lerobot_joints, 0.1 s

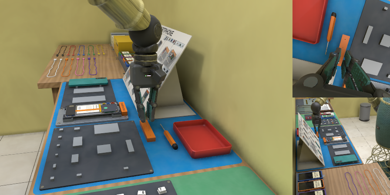R joints 139 6 26 93 -31 -58 130, 784 -74 52, 0 -10 -100, -100 7 0, 13. Torso joints 419. Camera 603 -649 359, 28 88 -39, 96 -29 2
{"j1.pos": 139.5, "j2.pos": 6.0, "j3.pos": 26.0, "j4.pos": 92.7, "j5.pos": -31.4, "j6.pos": -57.6, "j7.pos": 129.9, "grip.pos": 12, "t1.pos": 419.1}

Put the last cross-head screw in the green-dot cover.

{"j1.pos": 139.3, "j2.pos": 5.8, "j3.pos": 26.0, "j4.pos": 92.7, "j5.pos": -32.1, "j6.pos": -57.0, "j7.pos": 130.2, "grip.pos": 12, "t1.pos": 419.3}
